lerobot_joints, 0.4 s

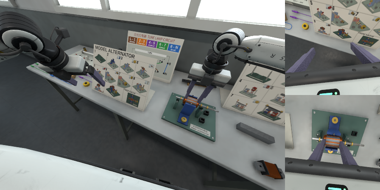R joints 99 35 -96 91 -83 89 71, 499 -166 129, 0 0 -100, -26 -96 0, 50. L joints 90 79 -73 130 -101 91 60, 430 342 192, 41 7 -91, 18 -98 0, 128. Torso joints 327. Base. Head 12 48. Camera 147 16 494, 65 14 -75, 21 -98 0
{"right_j1.pos": 98.8, "right_j2.pos": 35.0, "right_j3.pos": -95.7, "right_j4.pos": 91.2, "right_j5.pos": -82.9, "right_j6.pos": 89.2, "right_j7.pos": 71.1, "right_grip.pos": 39, "left_j1.pos": 89.5, "left_j2.pos": 78.8, "left_j3.pos": -72.8, "left_j4.pos": 129.7, "left_j5.pos": -100.8, "left_j6.pos": 90.7, "left_j7.pos": 59.6, "left_grip.pos": 100, "t1.pos": 327.5, "forward.pos": 0.0, "left.pos": 0.0, "turn_left.pos": 0.0, "pan.pos": 12.3, "tilt.pos": 48.3}

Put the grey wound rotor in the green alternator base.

{"right_j1.pos": 98.5, "right_j2.pos": 35.2, "right_j3.pos": -95.5, "right_j4.pos": 91.0, "right_j5.pos": -82.8, "right_j6.pos": 88.9, "right_j7.pos": 70.4, "right_grip.pos": 23, "left_j1.pos": 89.5, "left_j2.pos": 79.0, "left_j3.pos": -72.8, "left_j4.pos": 129.9, "left_j5.pos": -100.8, "left_j6.pos": 90.6, "left_j7.pos": 59.6, "left_grip.pos": 100, "t1.pos": 327.8, "forward.pos": -0.2, "left.pos": 0.0, "turn_left.pos": 0.0, "pan.pos": 12.3, "tilt.pos": 48.3}
